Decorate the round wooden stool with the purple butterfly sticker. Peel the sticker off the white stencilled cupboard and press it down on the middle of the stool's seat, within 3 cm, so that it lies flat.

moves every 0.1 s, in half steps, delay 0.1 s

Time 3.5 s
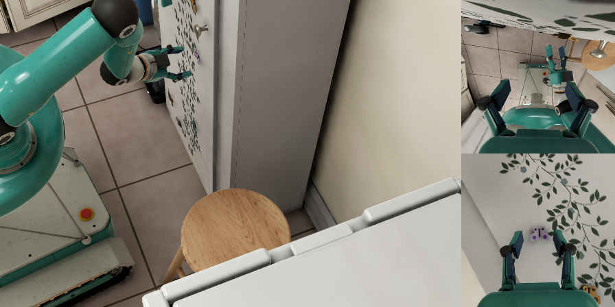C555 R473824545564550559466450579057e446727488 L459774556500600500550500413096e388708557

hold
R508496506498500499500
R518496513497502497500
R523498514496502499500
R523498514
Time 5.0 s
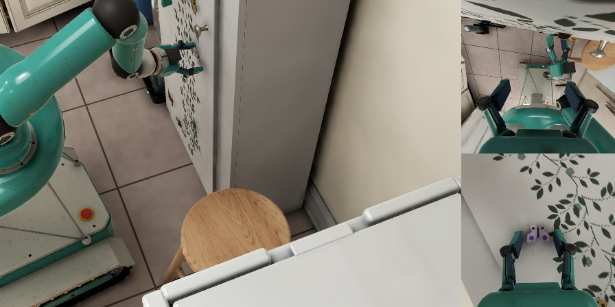C555 R481824549565550557466452581056e447728488 L459774556500600500550500413096e388708557

hold
R498496499
hold
hold
hold
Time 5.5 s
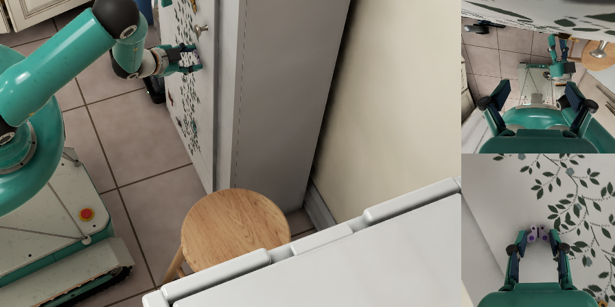C555 R480824549565550557466452581042e446728488 L459774556500600500550500413096e388708557

R481498489
R465502473500500503500
R456508450500506516500
R455516429504512529500
R468518423510522537500
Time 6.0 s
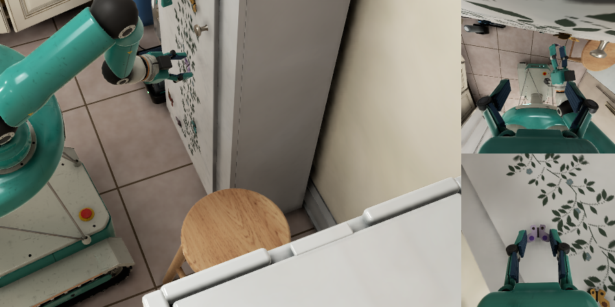C555 R472826538561557555475448582042e447725484 L459774556500600500550500413096e388708557

R482518428516530540500
R492518431519536539500
R500518432520540538500
R504518433520540535500
R510518435519542534500
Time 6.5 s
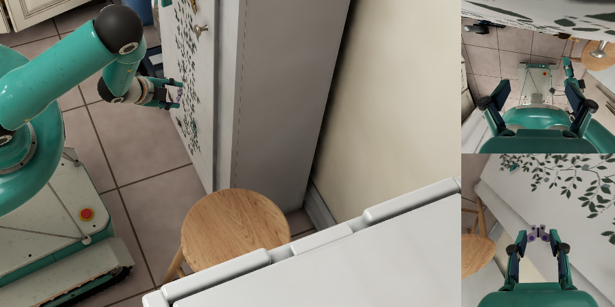C555 R470831521555568548519434573042e450724474 L459774556500600500550500413096e388708557

R511518437520544532500
R513516438521544531500
R516518438521544528500
R520518439519546527500
R522518440521548525500
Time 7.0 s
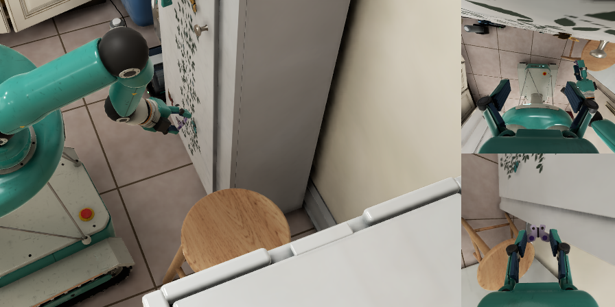C555 R473837504552576539563435541042e454725460 L459774556500600500550500413096e388708557

R522518440520548522500
R524518440520548522500
R526518441522548521500
R529520441520550519500
R529520441521550518500
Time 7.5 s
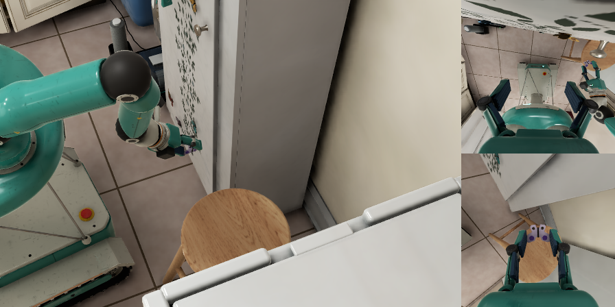C555 R481844485552580530585449488042e456728445 L459773556500600500550500413096e388708557

R530520442523550516500
R533522442523550516500
R535524443523550514500
R537524443523552514500
R540526442524552512500
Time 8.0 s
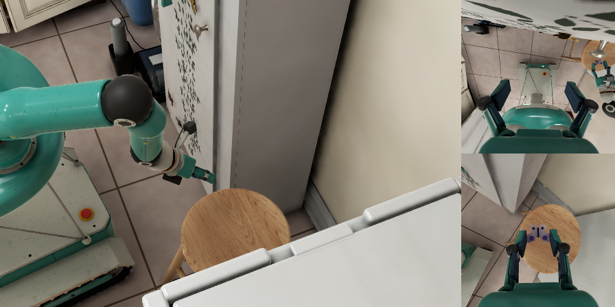C555 R490850471552582524576467444042e457733437 L459774556500600500550500413096e388708557

R540528442525550511500
R542532447524550509500
R546536448524552509500
R549546450523550506500
R550554456522544505500
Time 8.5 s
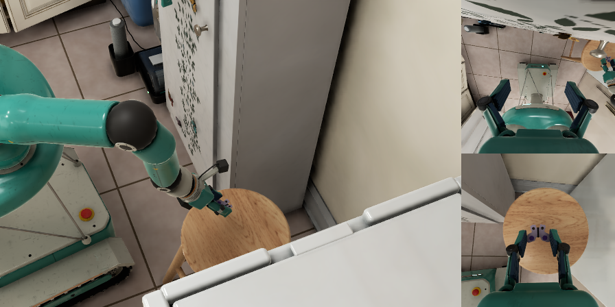C555 R502860456554582517542491409042e458741430 L459774556500600500550500413096e388708557

R537554471513530503500
R522546487506514499500
R511528496501506498500
R504512498
R501502498
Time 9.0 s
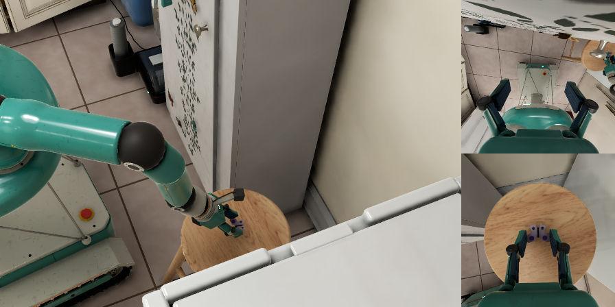C555 R510872450556582513523500403042e461755428 L459774556500600500550500413096e388708557

hold
hold
hold
R497512500
R494526498
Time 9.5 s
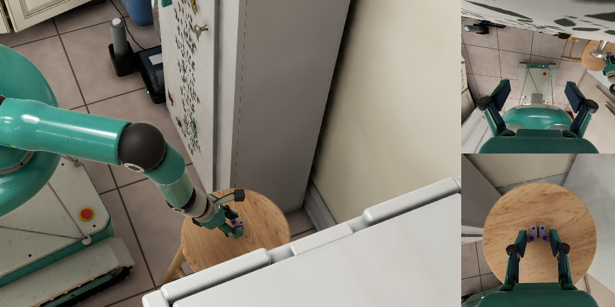C555 R510873450556582513523500403042e462756428 L459774556500600500550500413096e388708557

R494532498
R494528498
R496524499
R498520499500500500514
hold
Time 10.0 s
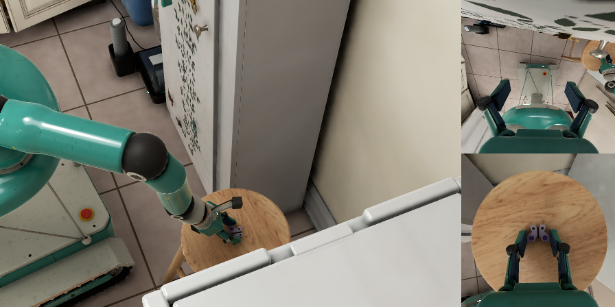C555 R509882450556582514523500403043e462765428 L459774556500600500550500413096e388708557

R498502499
hold
hold
hold
R500494500
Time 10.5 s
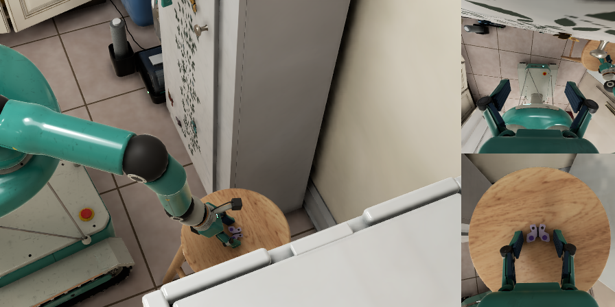C555 R509882450556582513523500403057e462765428 L459774556500600500550500413096e388708557

R500482500
R503468500500500500472
R515474504
R523488506
R517496504
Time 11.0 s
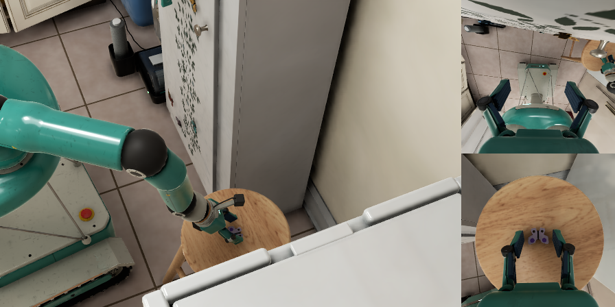C555 R511878450556582513523500403049e462761428 L459773556500600500550500413096e388708557

hold
R500498500
R500498500500500500472
hold
hold
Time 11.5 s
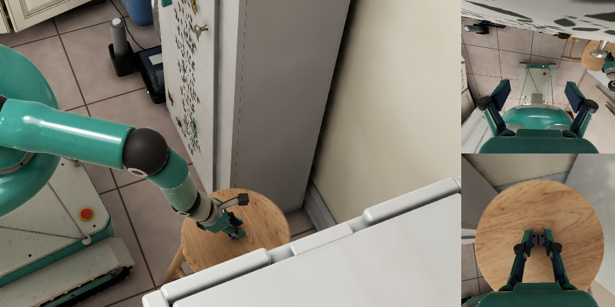C555 R512878451555582513523500403018e463761429 L459774556500600500550500413096e388708557

hold
hold
hold
hold
R498506499
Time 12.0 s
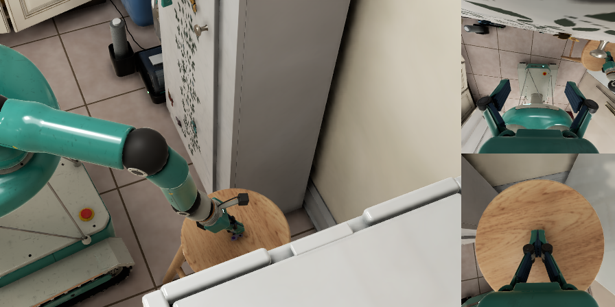C555 R512878451555582513523500403000e463761429 L459774556500600500550500413096e388708557

R498516499
R500520500
R500518500
R500512500
R500512500500500500500
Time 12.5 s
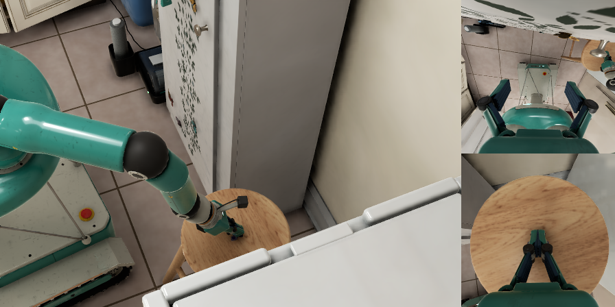C555 R512881450556582513523500403000e463765429 L459773556500600500550500413096e388708557

hold
hold
R500502500
R500492500
R500474500
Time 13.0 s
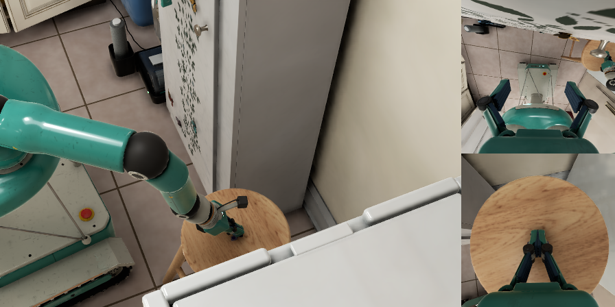C555 R512881450556582513523500403000e463764429 L459774556500600500550500413096e388708557

R497456500500500500526
R491436498
R487424497500500500540
R483418496500500500540
R478420495500500500540
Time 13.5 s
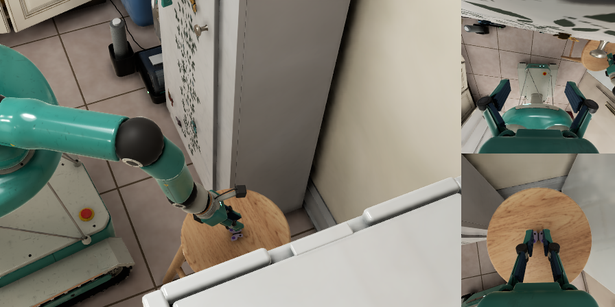C555 R510864450556582513523500403031e460747428 L459774556500600500550500413096e388708557

R478432495500500500540
R483448496500500500535
R491470498
hold
hold
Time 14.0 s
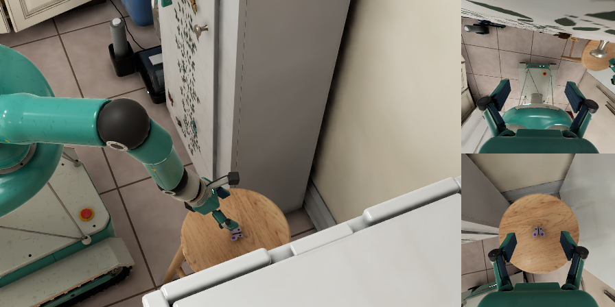C555 R506852449556582513523500403080e456736427 L459774556500600500550500413096e388708557

hold
R498498499
hold
hold
hold
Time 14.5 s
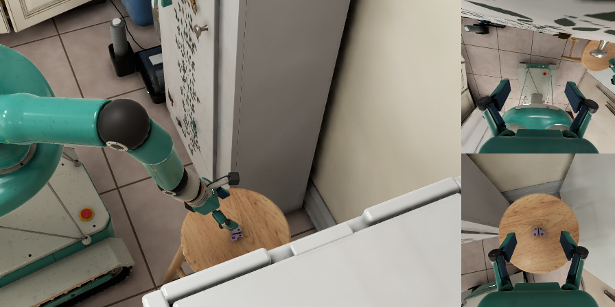C555 R506853449556582513523500403080e456737427 L459774556500600500550500413096e388708557

hold
hold
hold
hold
hold
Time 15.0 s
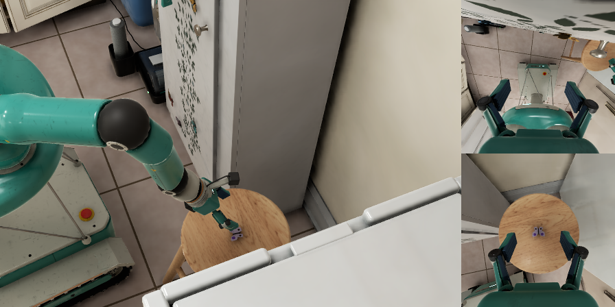C555 R506853449556582513523500403080e456737427 L459774556500600500550500413096e388708557

hold
hold
hold
hold
hold
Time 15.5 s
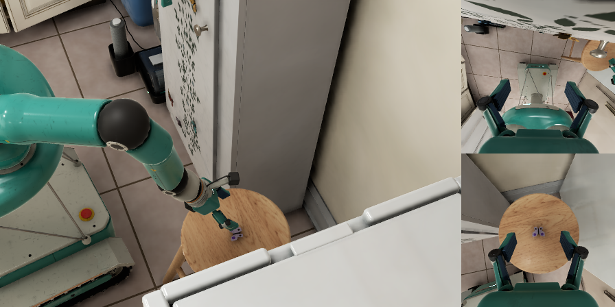C555 R506853449556582513523500403080e456737427 L459774556500600500550500413096e388708557

done
